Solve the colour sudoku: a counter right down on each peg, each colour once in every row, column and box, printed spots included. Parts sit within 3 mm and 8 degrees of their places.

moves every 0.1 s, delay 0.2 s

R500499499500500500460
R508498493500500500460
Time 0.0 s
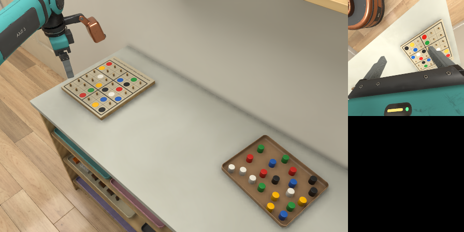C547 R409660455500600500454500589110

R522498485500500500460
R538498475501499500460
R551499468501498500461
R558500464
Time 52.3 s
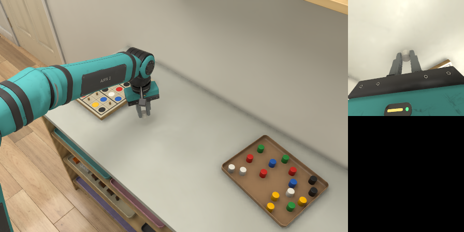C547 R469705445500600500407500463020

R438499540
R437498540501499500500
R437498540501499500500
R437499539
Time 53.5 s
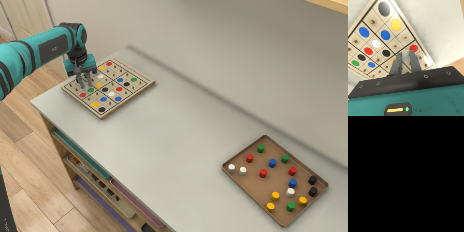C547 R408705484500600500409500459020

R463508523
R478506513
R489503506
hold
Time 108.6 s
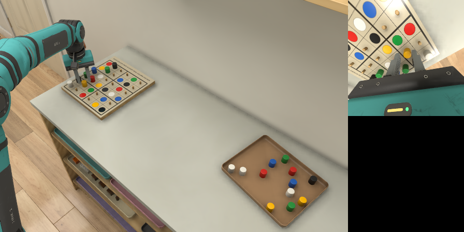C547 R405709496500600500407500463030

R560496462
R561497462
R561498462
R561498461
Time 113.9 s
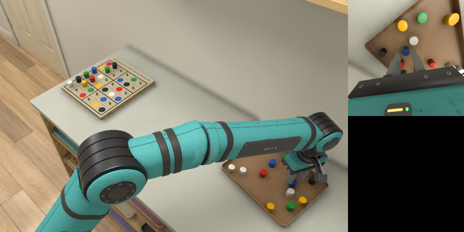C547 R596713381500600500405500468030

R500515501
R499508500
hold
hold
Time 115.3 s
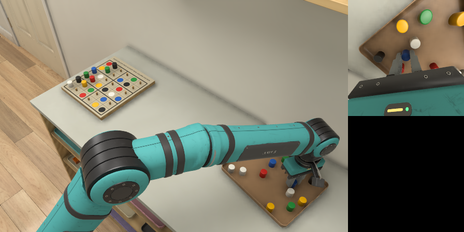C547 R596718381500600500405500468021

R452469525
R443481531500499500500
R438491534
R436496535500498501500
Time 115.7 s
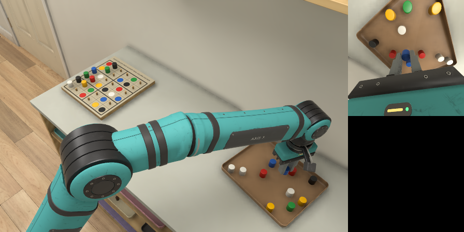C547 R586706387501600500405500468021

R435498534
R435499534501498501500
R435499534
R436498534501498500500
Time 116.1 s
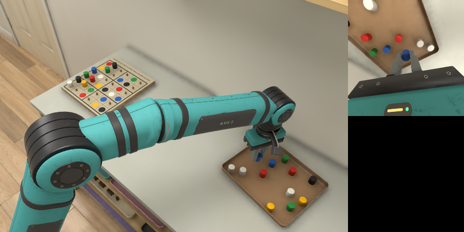C547 R565705398500600499406500466021

R436498534
R436498534500498500500
R436499534
R436499534500498501500
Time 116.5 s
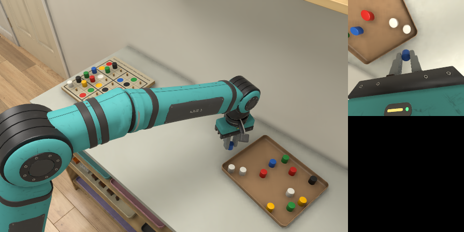C547 R547705408501600500406501465021

R436499534
R436499533501498501500
R436498533
R436498533501498500500
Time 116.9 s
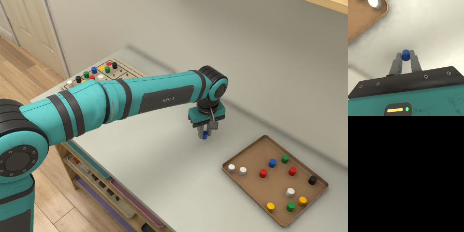C547 R526705420500600499407500463021

R436498534
R436498534500498501500
R436499534
R436499534500498501500
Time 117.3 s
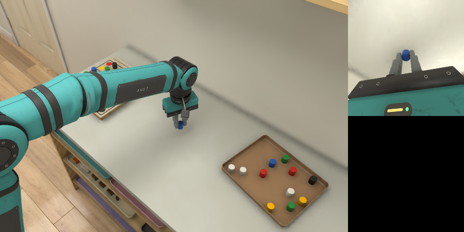C547 R502705432501600500408501461021

R436498534
R436498533501498500500
R436499533
R436499533
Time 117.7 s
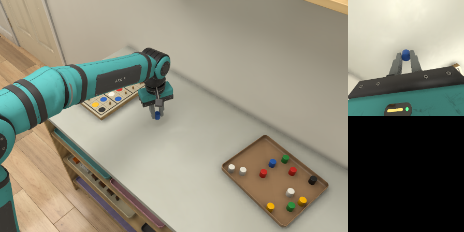C547 R481705444500600499409500459021

R436499534501499501500
R436498534501498501500
R436498534
R436499534500498501500
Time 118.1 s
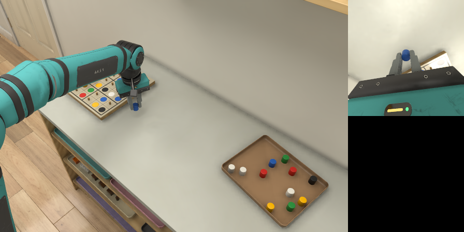C547 R460705455501600500409501458021

R436499534
R436499534500498501500
R436498534
R436498534501498500500
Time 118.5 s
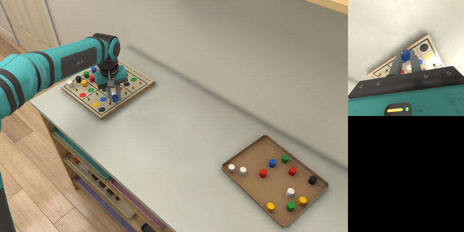C547 R439705466500600499410500456021

R436499534
R437499534
R438500533500498501500
R442502531
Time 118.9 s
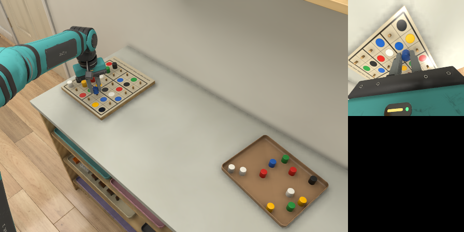C547 R418705477501600500411501454021

R451506526
R463508519
R478506511
R489502505
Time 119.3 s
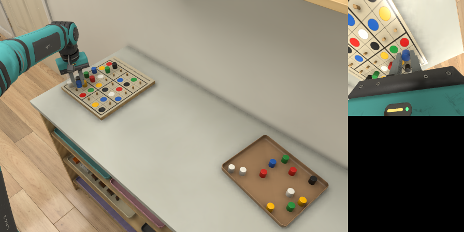C547 R402706486500600499412500453021

R496500501501499500500
hold
hold
hold
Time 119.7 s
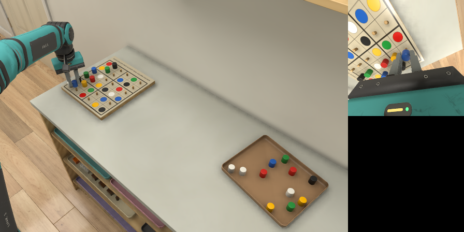C547 R396708489500600500412500452021

hold
R500498499
R501498498
hold
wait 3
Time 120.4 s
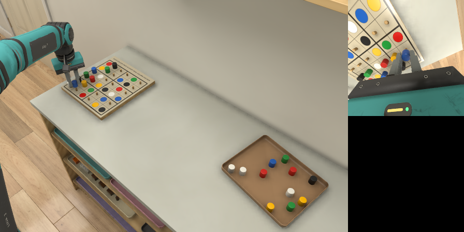C547 R396708489500600500412500452021

R499500499
R499502499
R499504499
R499505499
R500506499
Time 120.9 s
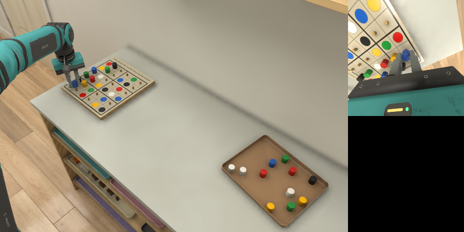C547 R396709489500600500412500452021

R500506499
R500506499
R499506499
R499506499
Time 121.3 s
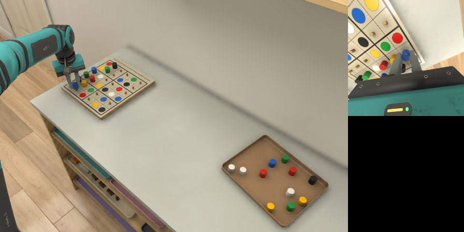C547 R396711489500600500412500452021

R500507499
R500506499
R500505499
hold
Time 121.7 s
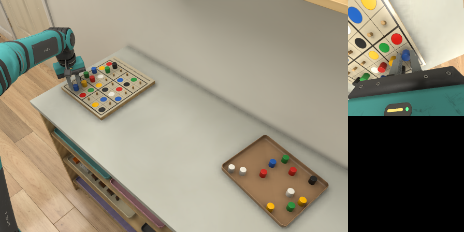C547 R396714489500600500412500452021

hold
R499500499500500500510
R499500499500500500509
R500498499
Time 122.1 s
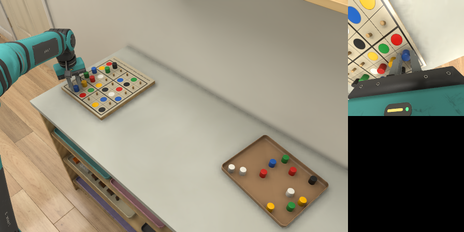C547 R396715489500600500412500452022

R501487498
R504474497
R518469490
R537473480
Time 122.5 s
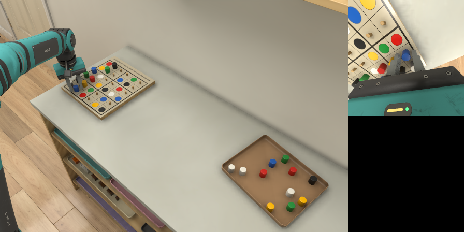C547 R396714489500600500412500452030

R554483473500499500500
R562490469
R565495468500498500500
R566497467
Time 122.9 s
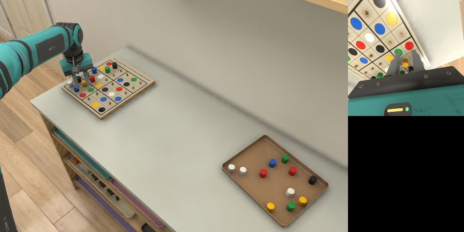C547 R409706483500600500413500452030

R566498466500498499500
R566499467500498499500
R566499467
R566498467500498499500
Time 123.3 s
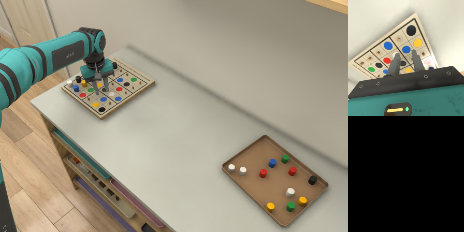C547 R430705473500600500414500450030

R566498467500498499500
R566499467
R566499467499498500500
R566499467499498500500
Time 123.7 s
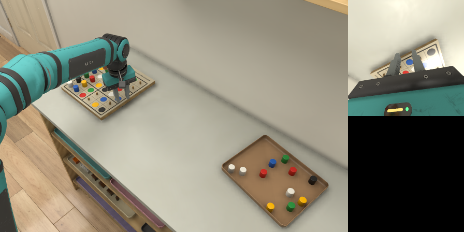C547 R449705464500600501414500448030

R566498467500498499500
R567499467500498499500
R567499467500498499500
R567499467500498499500
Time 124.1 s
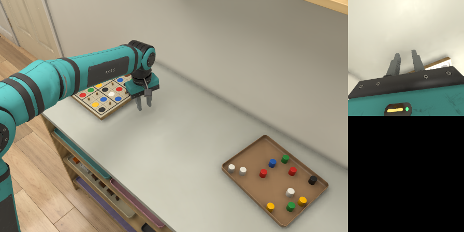C547 R474705452499600500416500446030

R566499468500498499500
R566498468500498499500
R566498468499498499500
R566499467499498499500
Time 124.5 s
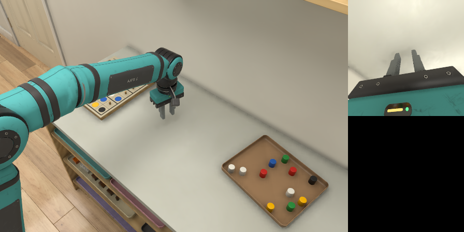C547 R496705442499600501417500444030

R567499467499498499500
R567499467500498500500
R567498467500498500500
R566499467500498499500
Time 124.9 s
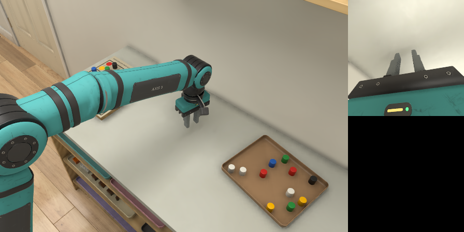C547 R515705433500600500418500443030

R566499467500498499500
R566499467500498499500
R566499467
R566499468499498499500
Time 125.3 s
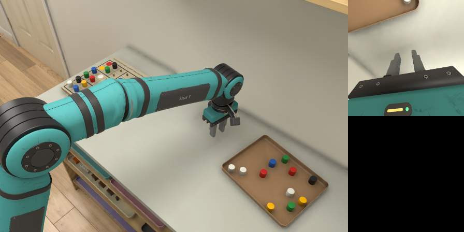C547 R540705421499600501420500440030

R566500468499498499500
R566502468499498499500
R564505468500498500500
R560510470500498500500
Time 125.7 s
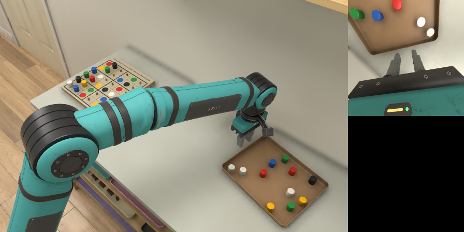C547 R562705411500600500421500439030

R548516476
R534521483500499499500
R519517490500499499500
R508510495
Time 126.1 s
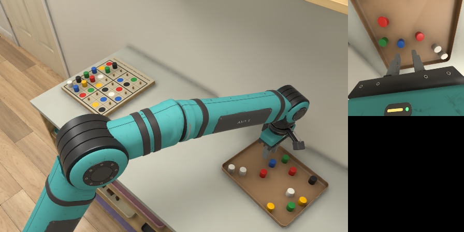C547 R579709403499600500422499437030

hold
hold
hold
hold
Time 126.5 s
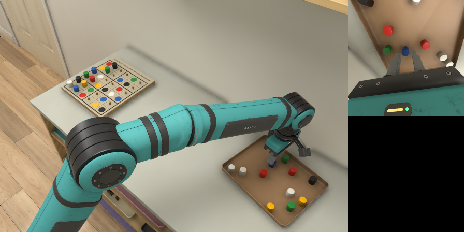C547 R584713400500600500423500436030

hold
hold
R499499501
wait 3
R499507500
R499515500
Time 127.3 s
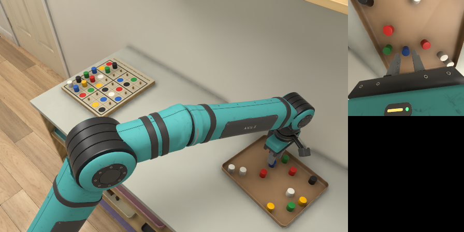C547 R584713401500600500423500436030

R499518500
R499515500
hold
hold
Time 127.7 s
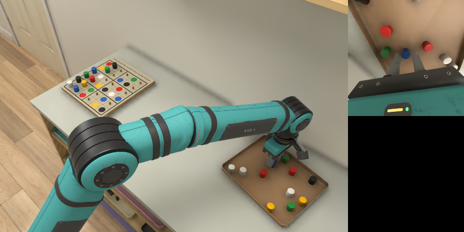C547 R584718401500600500423500436030

hold
R499499499500500500482
hold
hold
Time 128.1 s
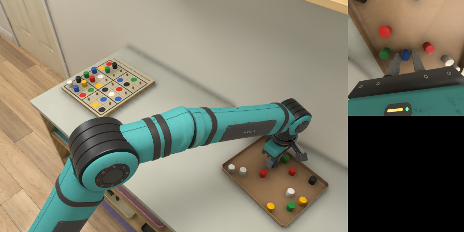C547 R584719401500600500423500436030

hold
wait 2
R499485500
R497471502
R486460511
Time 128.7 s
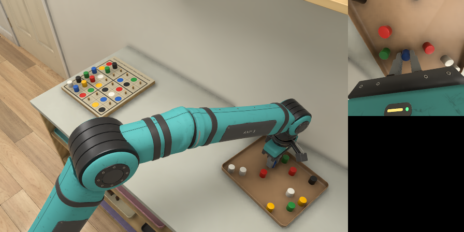C547 R584719401500600500423500436020

R472460523
R459470534500499499500
R451481541500498500500
R447491544500498500500
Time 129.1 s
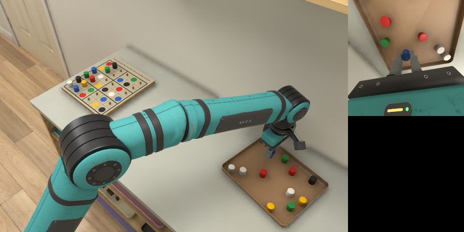C547 R580710403500600500423500436020

R445496545500498500500
R444498545
R444498545501498500500
R445498545501498501500
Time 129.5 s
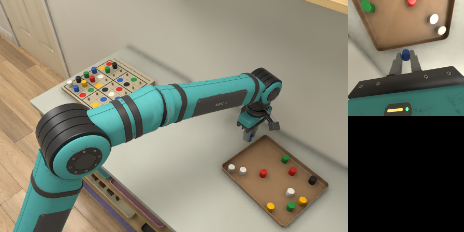C547 R562705419501600500424500435020

R445499545
R445498545500498501500
R444498545
R444499545500498500500
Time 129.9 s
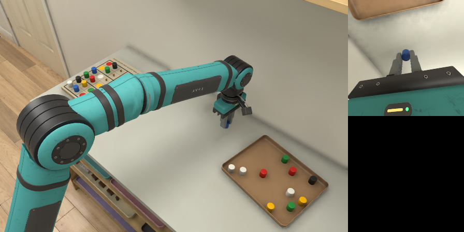C547 R544705434500600500425500433020

R445499545
R445498545501498500500
R445498545
R445498544501498501500
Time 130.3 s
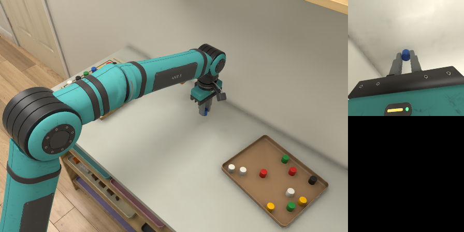C547 R525705449501600499427500432020

R445498544
R445498544501498501500
R445498545501498500500
R445499545500498500500
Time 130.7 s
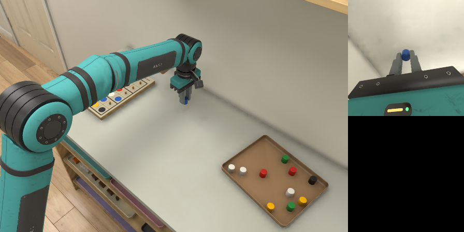C547 R507705464500600500428500431020

R445499545500498500500
R445499545
R444499545501498501500
R445498545
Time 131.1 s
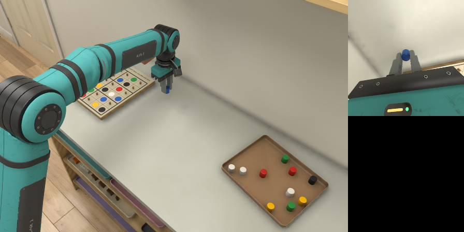C547 R491705478501600499429500429020

R445498545501498500500
R445498545
R445498545500498500500
R445498544
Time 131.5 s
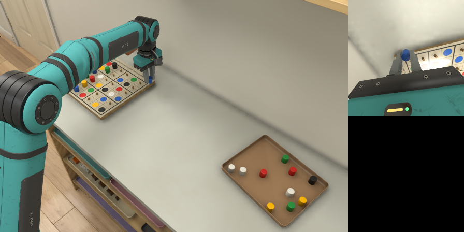C547 R471705495500600500431500428020

R445499544501498501500
R446500543501498501500
R449502540
R458506534500498500500
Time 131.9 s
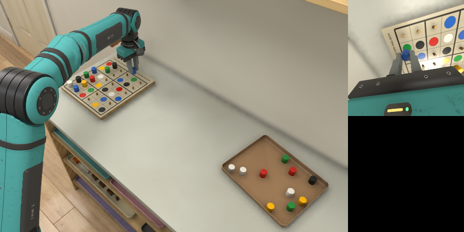C547 R453705509500600500432500426020

R468508526
R481506515
R490502506
hold
